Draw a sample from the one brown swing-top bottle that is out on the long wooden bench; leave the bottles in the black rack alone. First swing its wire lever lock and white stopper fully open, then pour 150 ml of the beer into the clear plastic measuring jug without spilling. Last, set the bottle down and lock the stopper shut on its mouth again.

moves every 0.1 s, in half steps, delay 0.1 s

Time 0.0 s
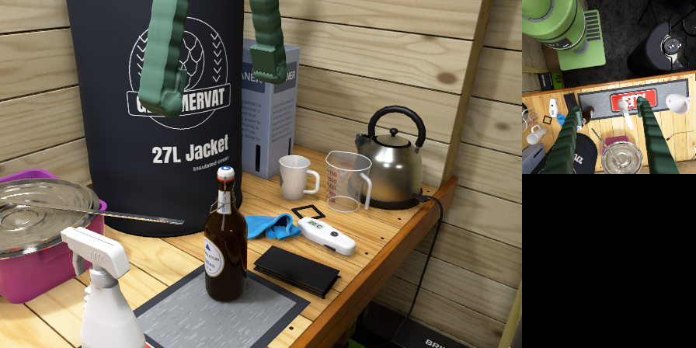C525 R494533367500600500438500421140e589439355

hold
R499502502500506500500
R500504506500514500492
R500512521500522500500
R500524542500530500479
R498536562500534500500
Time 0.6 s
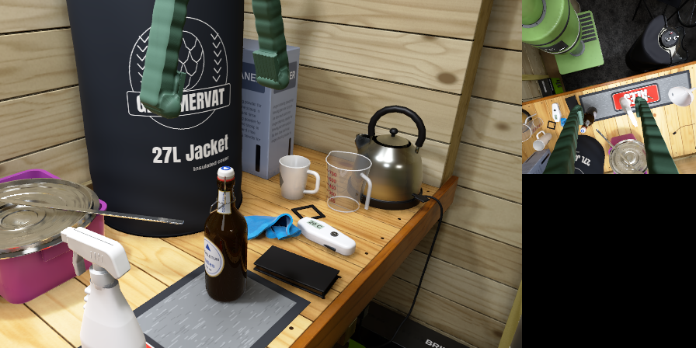C525 R494535369500600500431500428132e588439355

R497544577500534500473
R498550583500532500500
R498552587502530501475
R498552587502528501500
R498552587502526501479
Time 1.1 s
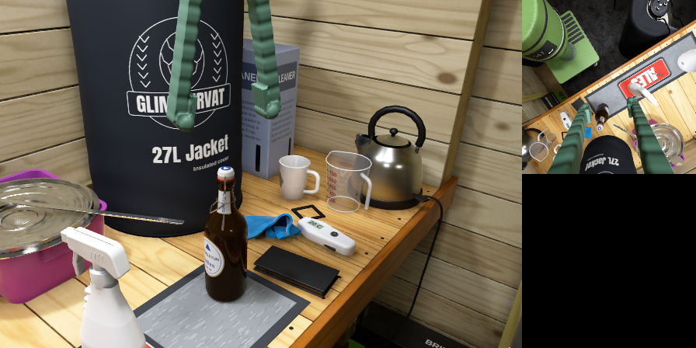C525 R493548392500600499411500455089e583442363

R496552587502528501500
R497554585504528501481
R499556584504530501500
R498554583502532501500
R497552572502532501500
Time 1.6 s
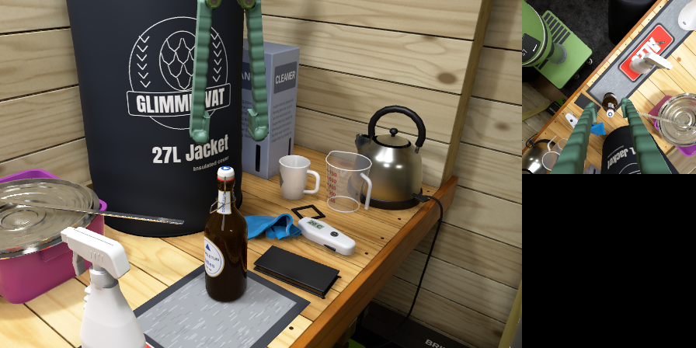C525 R493563416500600499402500481063e575448374

R498548556502532501500
R500534535504528501500
R500522519504520501500
R500510506502512501500
hold
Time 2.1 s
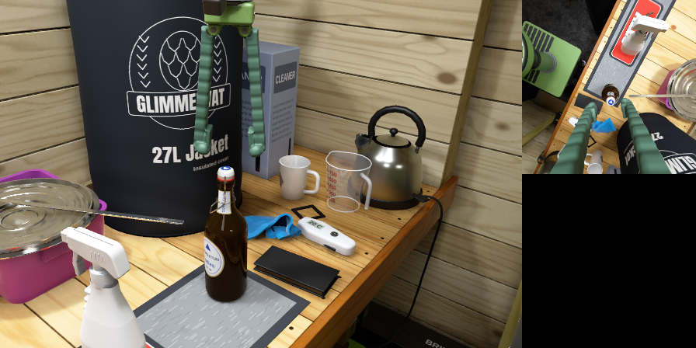C525 R492573427500600500400500506063e569454382

hold
hold
hold
R497514495500498500497
R494530492500498500494
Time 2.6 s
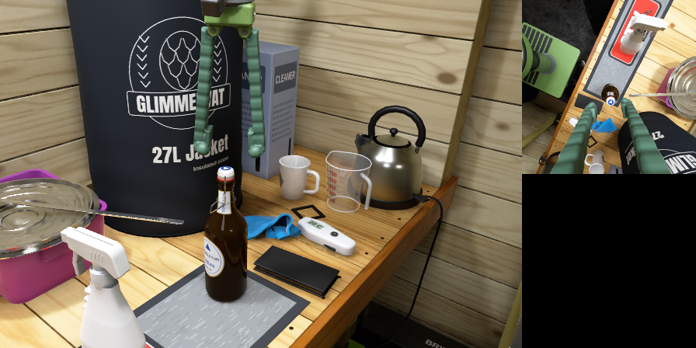C525 R492573427500600500400500507063e569454382

R492540491500496500500
R494540494500496500493
R497530497
R500520500
hold
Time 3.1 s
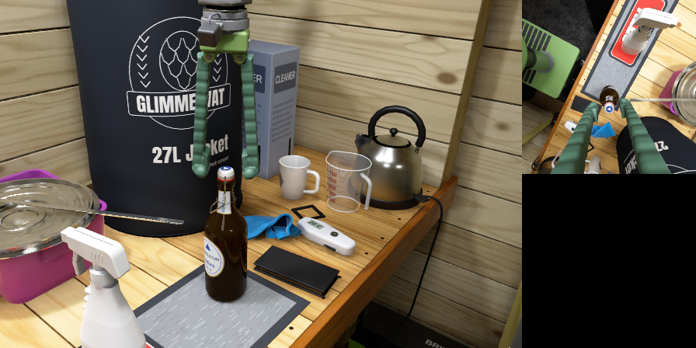C525 R491583425500600500400500504056e566456383

R500502500
hold
R500500500500500500460
R500500500500500500460
R500500500500500500460
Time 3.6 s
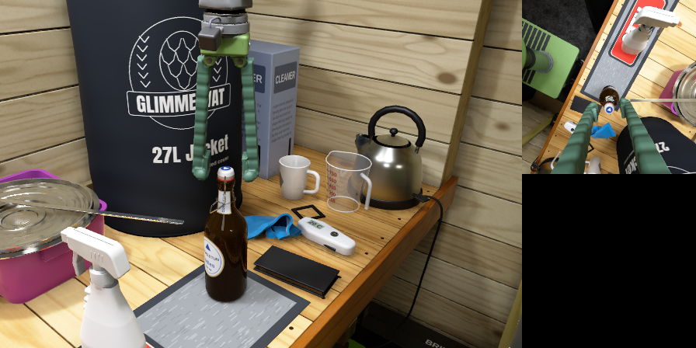C525 R491583425500600500400500504056e566457383

hold
R500500500500500500465
hold
hold
hold
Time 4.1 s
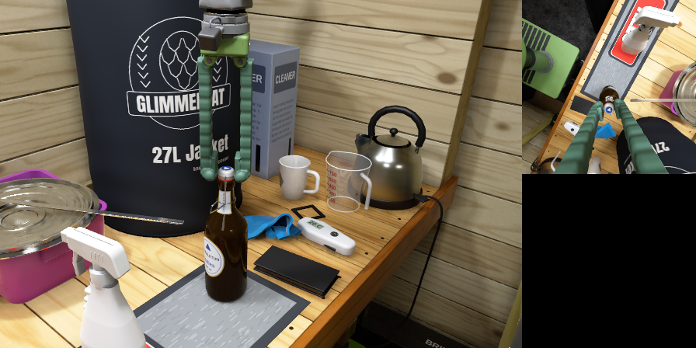C525 R491583425500600500400500504028e566457383

hold
hold
hold
hold
hold
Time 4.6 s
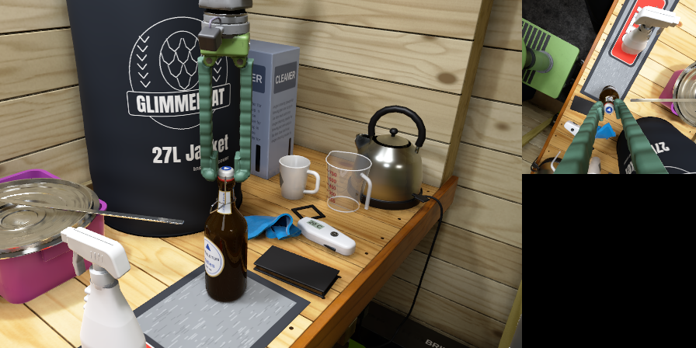C525 R491583425500600500400500504027e566457383

hold
R502498499500500506500
R504500499500500513500
R508500500500500519500
R508500500501500523500
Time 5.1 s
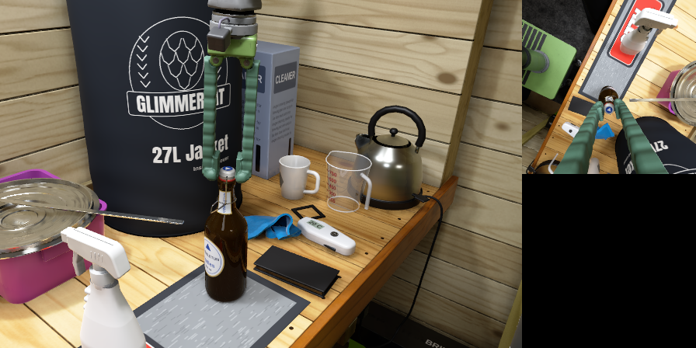C525 R492583425494600500400494504027e568455382

R511504497501500525500
R513506498500500527500
R513508500500500527500
R513508500499500523522
R509506499500500513500
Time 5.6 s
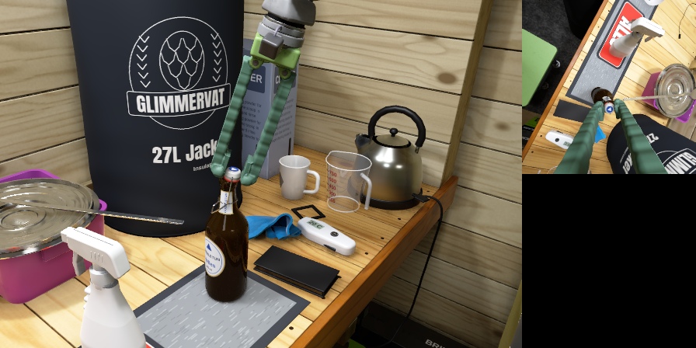C525 R494583425469595501405469504026e581446379

R504506499
hold
hold
hold
hold
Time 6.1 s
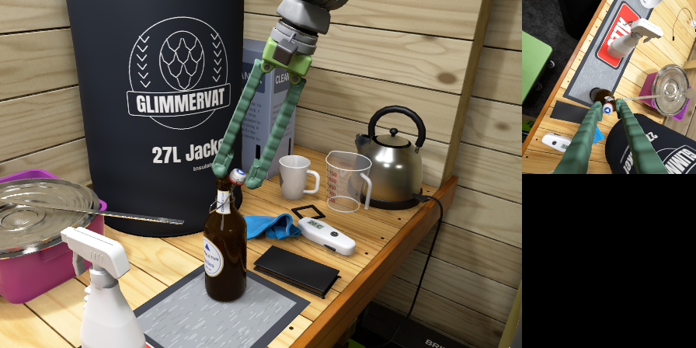C525 R495584425466594502406466504034e584445379

hold
R502500501
R515498498
R530498499
R536500499
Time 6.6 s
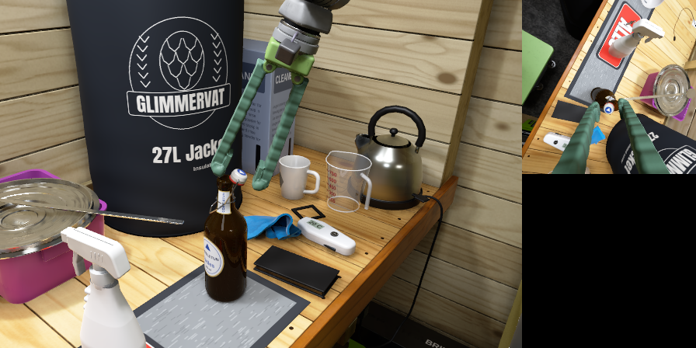C525 R496584425466594502406466504048e584445379

R534504500
R530510499
R530514499
R528516498
R521514500
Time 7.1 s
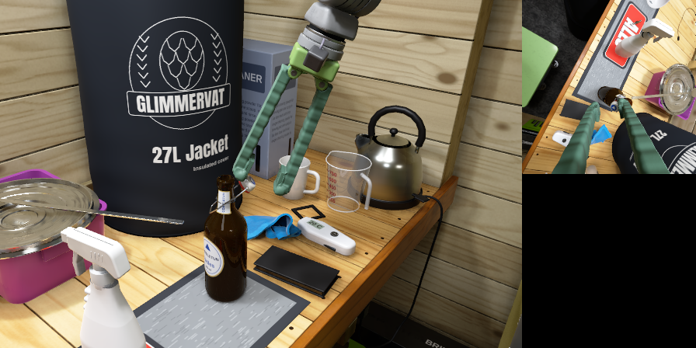C525 R505586425466594502406466504048e589443378

R511510499
hold
hold
hold
hold
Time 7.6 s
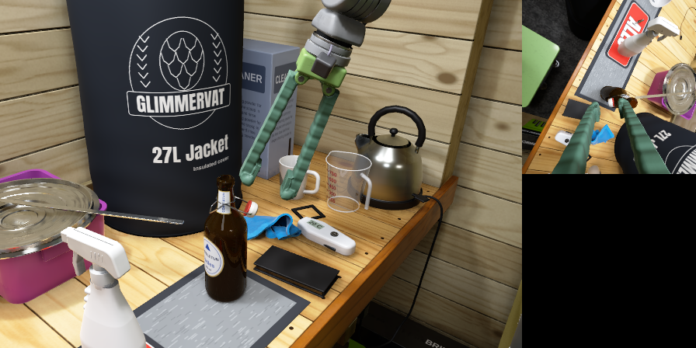C525 R508588424466594502406466504048e589443378

hold
R502492501493502504500
R504484499485506508500
R508480502478512510500
R510480503471514512510
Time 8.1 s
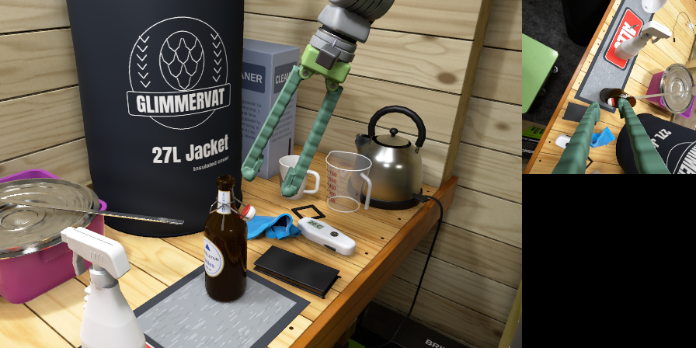C525 R509586424463593497407464508048e591443379

R511484505469514513500
R512488508469514513523
R512496508469514513500
R512504510471514514535
R513510512471514514500
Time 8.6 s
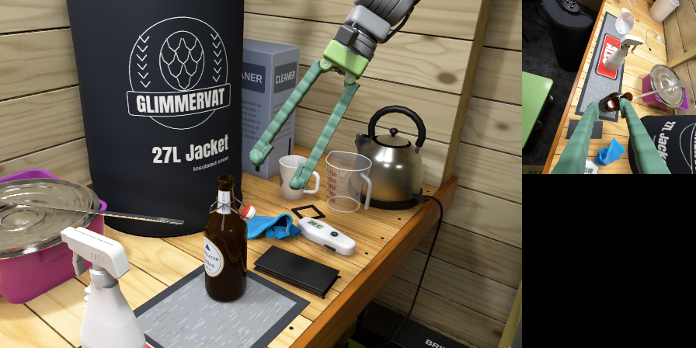C525 R512582426449583476416458534058e594445389

R513516512469514513534
R511524512469516513500
R510530514471516514529
R509534513471514514500
R507538512471514514524
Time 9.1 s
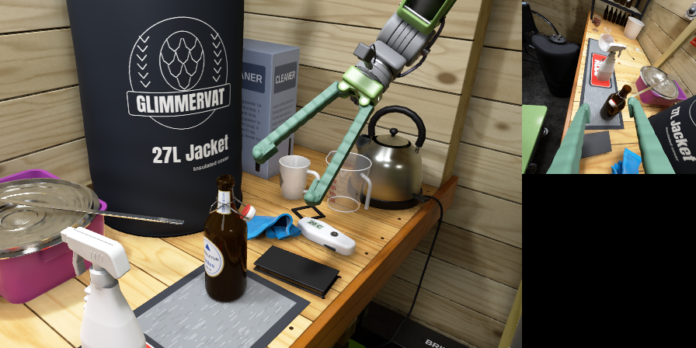C525 R515588430435566463427461557102e594455407

R504542514471516514500
R501544511471516514519
R496546507471514514500
R492548506469514513514
R486546504469516513500
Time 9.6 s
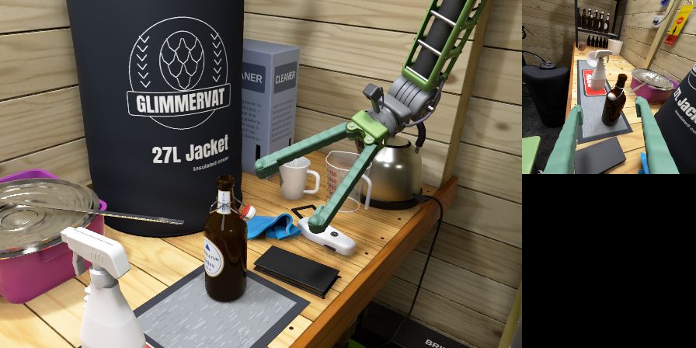C525 R515600432422545456441472575138e594474428

R481544500471516514500
R474542496471516514500
R466538494471516514500
R460530488471516514500
R455524484473514513500
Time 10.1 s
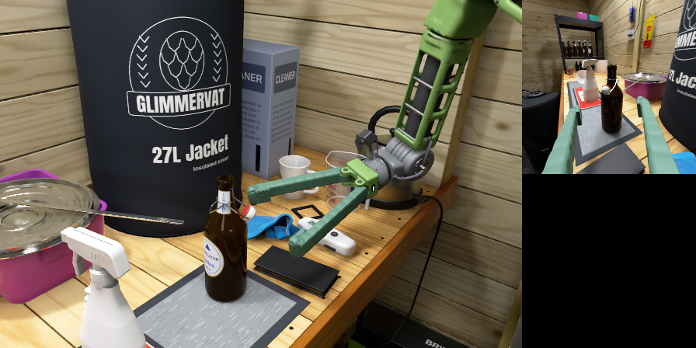C525 R508612432412521458455489589140e591499441

R460516488478512510500
R469508491486508506500
R485502493493506504500
hold
R500500500
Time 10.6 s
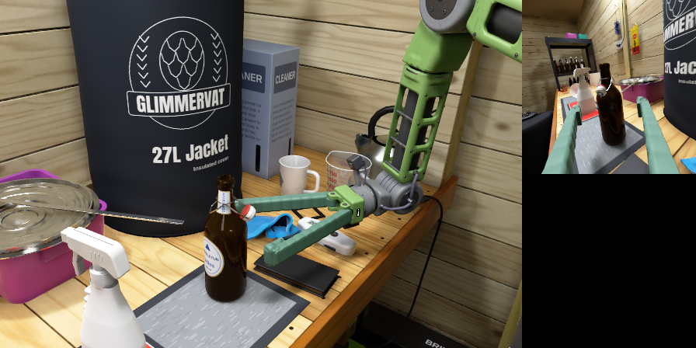C525 R500614429408508463463500593140e584512443

hold
R497502497501500498491
R483504493
R467508486500498500474
R453510481
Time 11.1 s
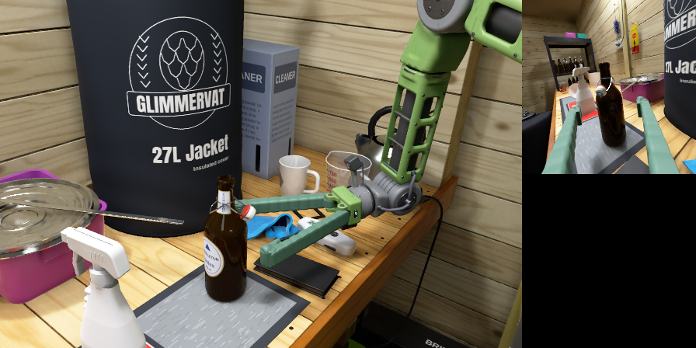C525 R498615428408509463463500593140e582512443

R451508481500500500465
R463506484
R474504488
R487500496
hold
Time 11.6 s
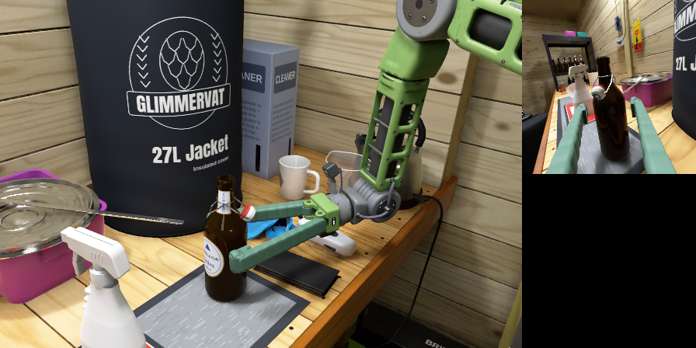C525 R488617424408509462462500592106e574515439

hold
R500500500500502500460
R500500500500502500460
R500500500500500500460
hold
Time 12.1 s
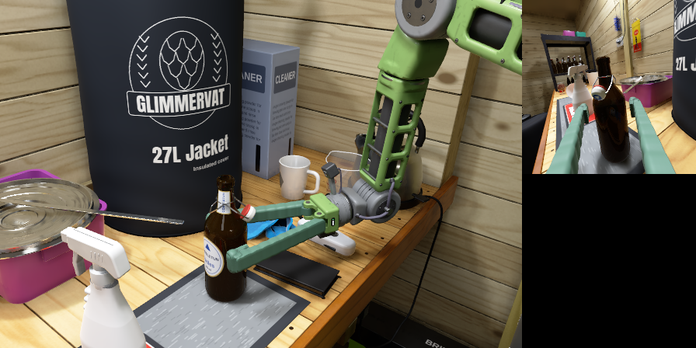C525 R488617424408509463463500593105e573514439

hold
R500500500500500500460
R500500500500500500460
hold
hold
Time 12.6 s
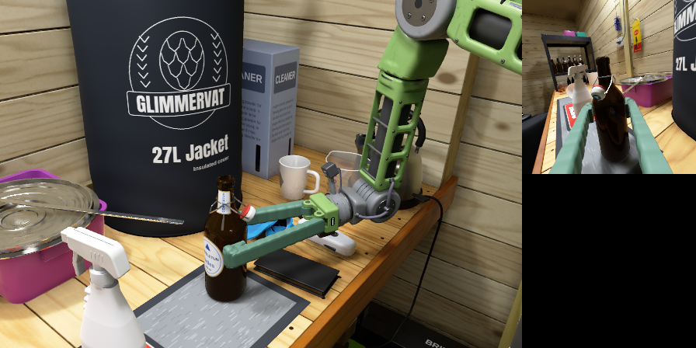C525 R488617424408509463463500593076e573514439

hold
hold
hold
hold
hold
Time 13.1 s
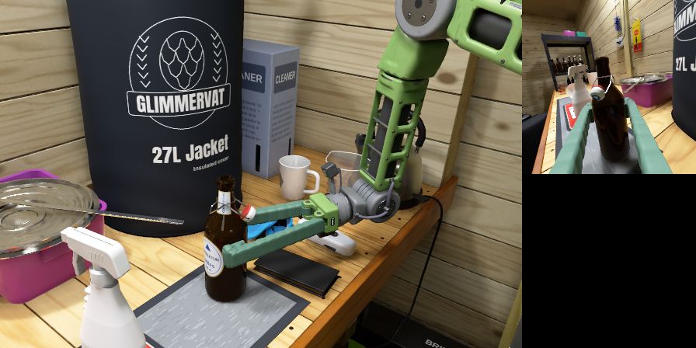C525 R488617424408509463463500593075e573514439

R502486501
R503468503
R510446509499506502500
R518432516499514502500
R533428529500524500500
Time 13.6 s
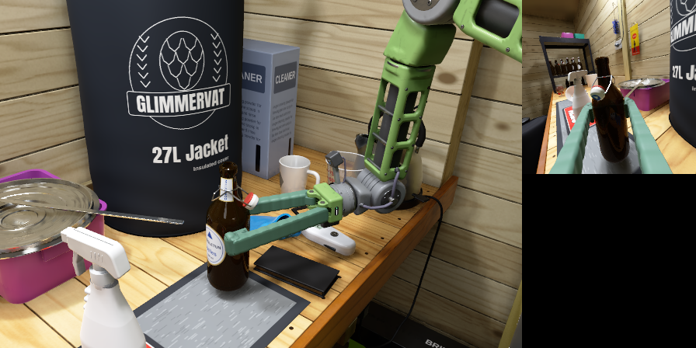C525 R489609425406509466466500594075e575509438

R544430541500528500500
R555438552499528502500
R561450559499528502500
R563462559494526500500
R564472557487524496500
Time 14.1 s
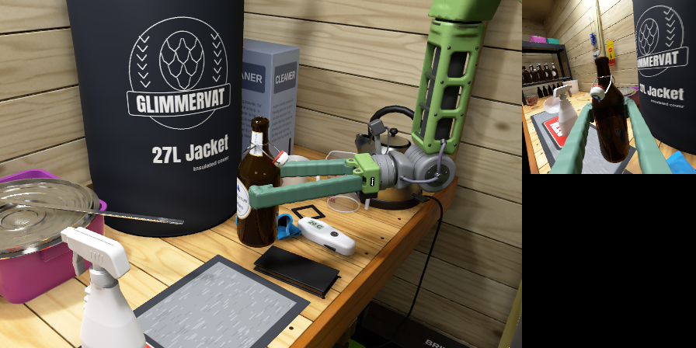C525 R501594437401510491491500600075e587490436

R562482557481524494500
R562486557476524495500
R564492557476524495500
R564496557476522495500
R564500557476522497500
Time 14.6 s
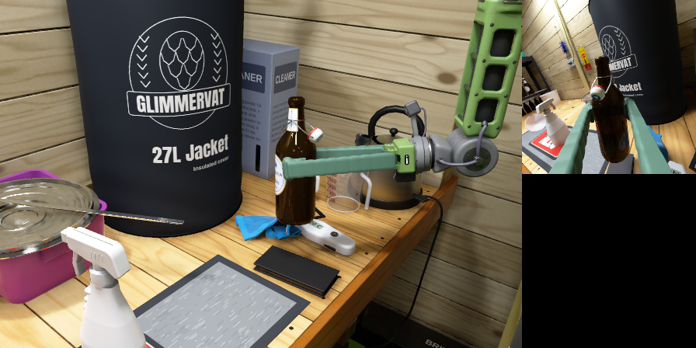C525 R521590454402516513516520597075e602481435

R562506557476524497500
R559510554475524499500
R557514551475524499500
R554520550477524499500
R549522544477524501500
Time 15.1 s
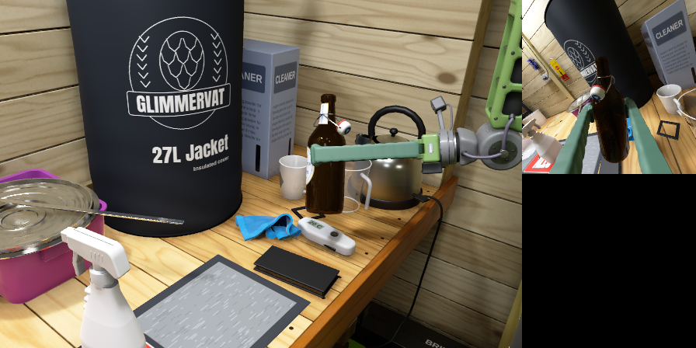C525 R537593469407522530537540584075e614478435

R543526538474526503500
R538530533474524503500
R532534526476524503500
R525536522475522505500
R515534513477516506500
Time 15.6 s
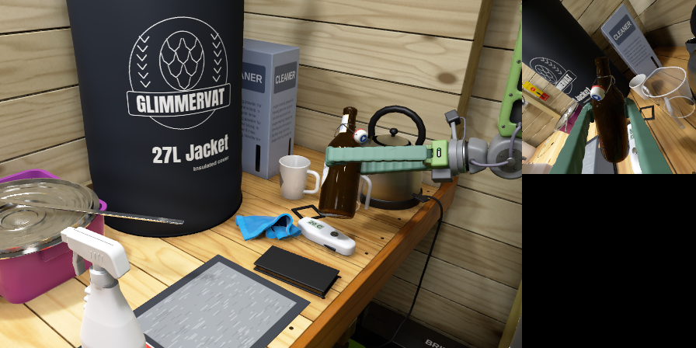C525 R548602478415528544552559562075e619481438

R508530507482508503500
R506516502489504501500
hold
hold
hold
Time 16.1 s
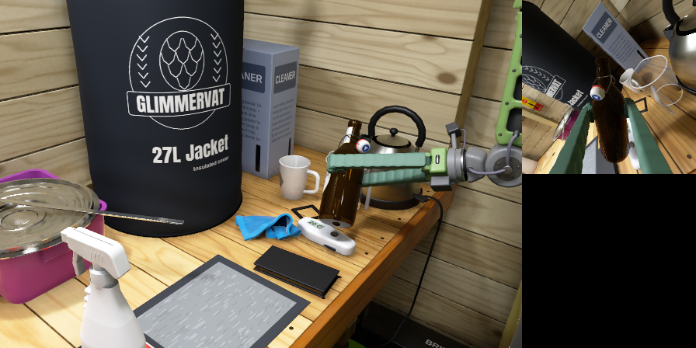C525 R550607480417531546554566553075e619485440

R494504494491500503500
R487508488483500507500
R490512491477500508500
R497514497472500508500
R502514499470500508500
